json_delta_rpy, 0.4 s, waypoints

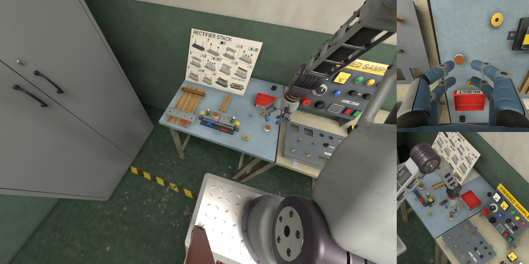R 682 -29 928, 0 0 -100, 6 100 0, 30, tips 19 -23 147, 18 23 147, -18 23 146, -18 -23 147. Camera 186 210 1502, 46 15 -88, 31 -95 0

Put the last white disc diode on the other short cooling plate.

{"arm": {"position": {"x": 1.6, "y": -12.0, "z": -68.2}, "rotation": {"roll": -0.4, "pitch": -0.1, "yaw": 0.0}, "thumb": {"thumb_x": -0.1, "thumb_y": -0.8, "thumb_z": -0.8}, "index": {"index_x": 0.0, "index_y": -0.1, "index_z": 0.1}, "middle": {"middle_x": 0.0, "middle_y": -0.1, "middle_z": 0.1}, "ring": {"ring_x": 0.0, "ring_y": -0.4, "ring_z": -0.4}}}
